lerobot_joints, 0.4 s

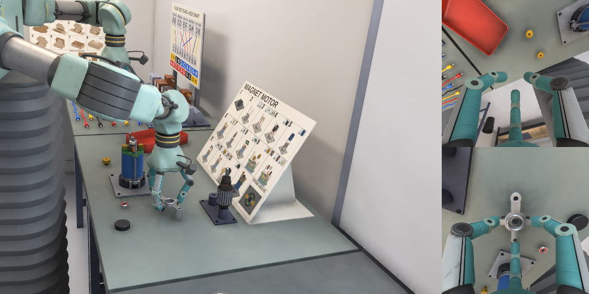R joints 78 35 -104 99 -128 84 39, 478 -170 835, 0 0 -100, -100 -9 0, 55, tips 0 -37 146, 31 19 146, -29 17 146. L joints 83 53 -82 138 -130 116 -30, 342 219 1001, 0 0 -100, 24 -97 0, 34, tips 0 25 146, 21 -13 147, -22 -12 147. Torso joints 416. Base. Camera 391 -1198 1378, 19 91 -36, 98 -18 8
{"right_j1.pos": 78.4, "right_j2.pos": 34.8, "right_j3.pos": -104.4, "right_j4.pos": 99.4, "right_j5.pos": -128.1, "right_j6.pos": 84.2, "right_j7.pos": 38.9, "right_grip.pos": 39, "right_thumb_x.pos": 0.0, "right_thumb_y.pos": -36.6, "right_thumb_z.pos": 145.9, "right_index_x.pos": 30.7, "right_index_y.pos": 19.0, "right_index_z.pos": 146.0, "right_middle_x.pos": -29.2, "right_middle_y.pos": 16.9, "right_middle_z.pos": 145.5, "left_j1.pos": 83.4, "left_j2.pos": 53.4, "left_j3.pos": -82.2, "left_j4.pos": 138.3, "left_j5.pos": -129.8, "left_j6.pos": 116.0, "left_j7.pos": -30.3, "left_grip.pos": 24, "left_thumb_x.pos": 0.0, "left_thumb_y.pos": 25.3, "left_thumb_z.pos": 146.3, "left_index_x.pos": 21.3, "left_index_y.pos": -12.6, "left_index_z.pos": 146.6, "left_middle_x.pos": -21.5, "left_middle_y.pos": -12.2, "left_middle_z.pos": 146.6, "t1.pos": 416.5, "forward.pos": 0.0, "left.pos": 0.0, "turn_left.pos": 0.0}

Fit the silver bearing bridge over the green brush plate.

{"right_j1.pos": 79.8, "right_j2.pos": 35.2, "right_j3.pos": -104.2, "right_j4.pos": 100.5, "right_j5.pos": -127.4, "right_j6.pos": 85.4, "right_j7.pos": 38.7, "right_grip.pos": 28, "right_thumb_x.pos": 0.0, "right_thumb_y.pos": -28.8, "right_thumb_z.pos": 144.0, "right_index_x.pos": 22.1, "right_index_y.pos": 11.2, "right_index_z.pos": 143.3, "right_middle_x.pos": -22.5, "right_middle_y.pos": 12.8, "right_middle_z.pos": 143.9, "left_j1.pos": 83.4, "left_j2.pos": 53.4, "left_j3.pos": -82.2, "left_j4.pos": 138.3, "left_j5.pos": -129.8, "left_j6.pos": 116.0, "left_j7.pos": -30.3, "left_grip.pos": 24, "left_thumb_x.pos": 0.0, "left_thumb_y.pos": 25.4, "left_thumb_z.pos": 146.3, "left_index_x.pos": 21.8, "left_index_y.pos": -12.7, "left_index_z.pos": 146.4, "left_middle_x.pos": -21.6, "left_middle_y.pos": -12.3, "left_middle_z.pos": 146.5, "t1.pos": 416.5, "forward.pos": 0.0, "left.pos": 0.1, "turn_left.pos": 0.0}
